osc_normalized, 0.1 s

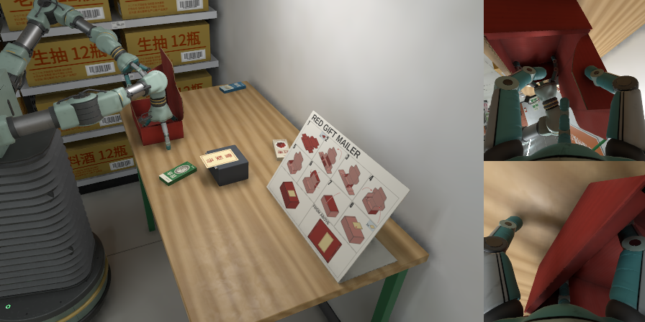R 615 58 14, 1 2 -100, -21 98 2, 139, tips 0 -77 146, 71 40 145, -65 37 147. L 566 257 160, 60 -47 -64, 62 79 0, 68, tips 0 45 147, 35 -20 146, -35 -20 147. Base. Camera 680 -1291 828, 15 80 -58, 98 -18 0

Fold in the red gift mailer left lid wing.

[0.000, -0.002, -0.001, 0.000, 0.000, 0.000, -0.97, 0.000, 0.000, 0.000, -0.006, -0.006, 0.006, 0.000, 0.000, 0.000, 0.077, -0.067, 0.001, -0.004, -0.001, 0.030, 0.08, 0.000, 0.000, 0.000, 0.000, 0.000, 0.000, 0.000, 0.000, 0.000, 0.000, 0.000, 0.000]
